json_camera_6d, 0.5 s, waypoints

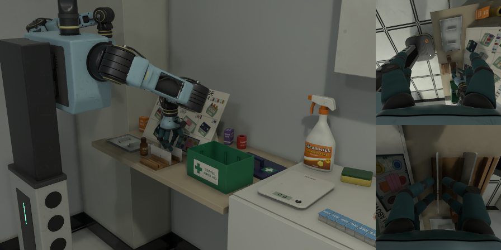R -69 87 1724, 0 95 30, -74 21 -63, 14, tips 19 -15 131, 19 15 131, -19 15 131, -19 -15 131. L -338 -233 1756, 0 95 31, 84 -17 52, 112, tips 19 66 131, 19 -66 131, -19 -66 131, -19 66 131. Base. Camera 669, 0 -95 -31
{"right": {"position": [-0.069, 0.087, 1.724], "rotation": [0.667, 0.225, -0.710, -0.745, 0.206, -0.635], "gripper": 0.014, "thumb": [0.019, -0.015, 0.131], "index": [0.019, 0.015, 0.131], "middle": [-0.019, 0.015, 0.131], "ring": [-0.019, -0.015, 0.131]}, "left": {"position": [-0.338, -0.233, 1.756], "rotation": [-0.548, -0.253, 0.797, 0.836, -0.171, 0.521], "gripper": 0.112, "thumb": [0.019, 0.066, 0.131], "index": [0.019, -0.066, 0.131], "middle": [-0.019, -0.066, 0.131], "ring": [-0.019, 0.066, 0.131]}, "base": [0.000, 0.000, 0.000]}

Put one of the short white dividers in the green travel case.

{"right": {"position": [-0.069, 0.087, 1.724], "rotation": [0.667, 0.225, -0.710, -0.745, 0.206, -0.634], "gripper": 0.000, "thumb": [0.019, -0.005, 0.131], "index": [0.019, 0.005, 0.131], "middle": [-0.019, 0.006, 0.131], "ring": [-0.019, -0.006, 0.131]}, "left": {"position": [-0.338, -0.233, 1.756], "rotation": [-0.548, -0.254, 0.797, 0.836, -0.170, 0.521], "gripper": 0.112, "thumb": [0.019, 0.066, 0.131], "index": [0.019, -0.066, 0.131], "middle": [-0.019, -0.066, 0.131], "ring": [-0.019, 0.066, 0.131]}, "base": [0.000, 0.000, 0.000]}
